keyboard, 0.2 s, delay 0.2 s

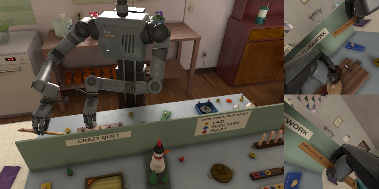R -487 764 715, -7 86 -50, -10 -51 -86, 20, tips 17 29 123, 25 65 124, 6 65 125, -14 43 56. L -281 807 826, -1 100 0, 1 0 100, 9, tips 17 -33 123, 25 -58 124, 6 -59 124, -14 -43 56. Base. Camera 913, 0 60 80, 100 -1 0

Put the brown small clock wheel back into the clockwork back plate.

R> x15 L> f2 x9
